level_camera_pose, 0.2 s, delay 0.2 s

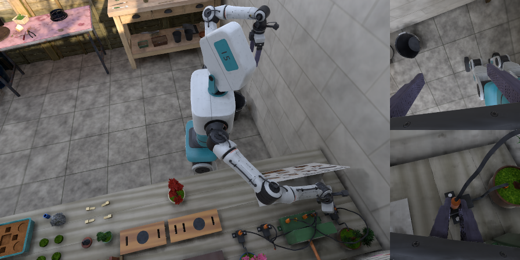R 672 1224 292, 55 83 -13, -24 0 -97, 17. L 303 831 1081, 0 100 0, 2 0 -100, 128. Base. Camera 1273, -5 83 56, 100 6 0
R668806323555583487476500403017 L576708520500600500502500400128 B500500500

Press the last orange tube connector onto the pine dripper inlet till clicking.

R668805323554583487476500403034
